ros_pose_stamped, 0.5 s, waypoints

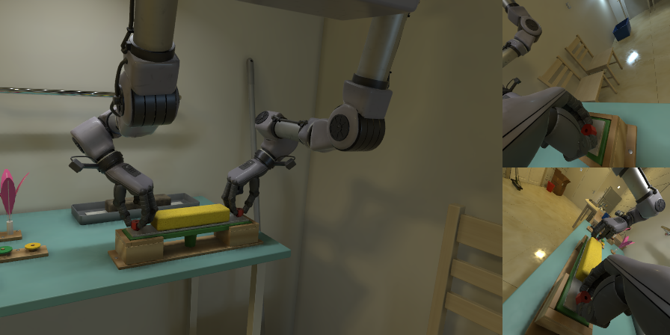R 416 -144 92, 6 6 -100, 11 99 6, 16, tips 14 31 124, 22 63 125, 5 63 125, -11 40 59, -27 38 54. L 416 140 91, 0 -9 -100, 70 71 -7, 16, tips 17 -31 123, 22 -62 124, 5 -62 125, -11 -40 59, -27 -38 54. Base. Camera -503 423 431, 82 -53 -20, -53 -85 7
right_pose: {position: {x: 0.4160, y: -0.1437, z: 0.0919}, orientation: {x: 0.056, y: 0.998, z: 0.031, w: 0.026}}
right_gripper: {position: 0.0164}
right_thumb: {thumb_x: 0.0142, thumb_y: 0.0312, thumb_z: 0.1238}
right_index: {index_x: 0.0218, index_y: 0.0626, index_z: 0.1254}
right_middle: {middle_x: 0.0050, middle_y: 0.0628, middle_z: 0.1254}
right_ring: {ring_x: -0.0115, ring_y: 0.0403, ring_z: 0.0587}
right_little: {little_x: -0.0273, little_y: 0.0381, little_z: 0.0536}
left_pose: {position: {x: 0.4165, y: 0.1398, z: 0.0913}, orientation: {x: 0.377, y: 0.925, z: -0.042, w: 0.016}}
left_gripper: {position: 0.0162}
left_thumb: {thumb_x: 0.0166, thumb_y: -0.0308, thumb_z: 0.1234}
left_index: {index_x: 0.0218, index_y: -0.0617, index_z: 0.1245}
left_middle: {middle_x: 0.0050, middle_y: -0.0624, middle_z: 0.1249}
left_ring: {ring_x: -0.0115, ring_y: -0.0405, ring_z: 0.0590}
left_little: {little_x: -0.0273, little_y: -0.0384, little_z: 0.0535}
base: {forward: 0.0000, left: 0.0000, turn_left: 0.000}

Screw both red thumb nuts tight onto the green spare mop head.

right_pose: {position: {x: 0.4154, y: -0.1431, z: 0.0919}, orientation: {x: 0.443, y: 0.895, z: 0.019, w: 0.040}}
right_gripper: {position: 0.0018}
right_thumb: {thumb_x: 0.0190, thumb_y: 0.0595, thumb_z: 0.1123}
right_index: {index_x: 0.0208, index_y: 0.0470, index_z: 0.1194}
right_middle: {middle_x: 0.0050, middle_y: 0.0485, middle_z: 0.1193}
right_ring: {ring_x: -0.0116, ring_y: 0.0421, ring_z: 0.0562}
right_little: {little_x: -0.0273, little_y: 0.0393, little_z: 0.0512}
left_pose: {position: {x: 0.4176, y: 0.1375, z: 0.0923}, orientation: {x: 0.704, y: 0.709, z: -0.045, w: -0.005}}
left_gripper: {position: 0.0013}
left_thumb: {thumb_x: 0.0198, thumb_y: -0.0668, thumb_z: 0.1061}
left_index: {index_x: 0.0208, index_y: -0.0438, index_z: 0.1175}
left_middle: {middle_x: 0.0050, middle_y: -0.0437, middle_z: 0.1155}
left_ring: {ring_x: -0.0115, ring_y: -0.0416, ring_z: 0.0569}
left_little: {little_x: -0.0274, little_y: -0.0396, little_z: 0.0512}
